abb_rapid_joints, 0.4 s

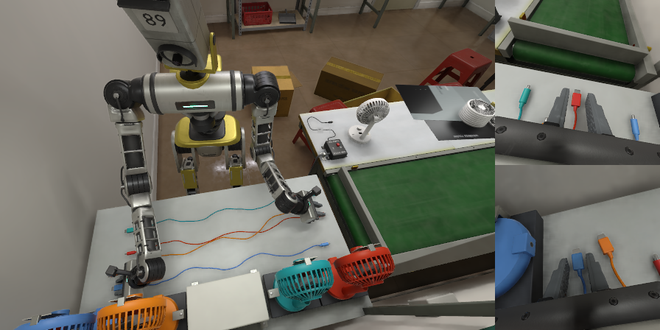R joints 38 3 -24 53 -30 -96 -82, 541 -305 16, 8 -73 -68, -99 -11 0, 27. L joints 1 0 10 107 -51 -97 -108, 341 438 54, -6 78 -62, 100 7 0, 27. Torso joints 417. Base. Camera 652 99 885, -55 7 -83, 9 100 2
T_ROB_R: MoveAbsJ [37.8,3.2,-23.5,53.3,-29.8,-96.0,-81.7], vmax, fine, tool0;
T_ROB_R: g_MoveTo 27.1;
T_ROB_L: MoveAbsJ [1.4,0.5,9.9,106.6,-51.4,-96.8,-107.7], vmax, fine, tool0;
T_ROB_L: g_MoveTo 26.6;
Set_torso [417.0];
Set_base [0.0,0.0,0.0];

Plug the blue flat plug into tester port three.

T_ROB_R: MoveAbsJ [37.9,3.1,-23.4,52.6,-29.5,-95.4,-81.5], vmax, fine, tool0;
T_ROB_R: g_MoveTo 0.2;
T_ROB_L: MoveAbsJ [1.5,0.5,9.8,106.5,-51.5,-96.9,-107.7], vmax, fine, tool0;
Set_base [-0.2,0.0,0.0];
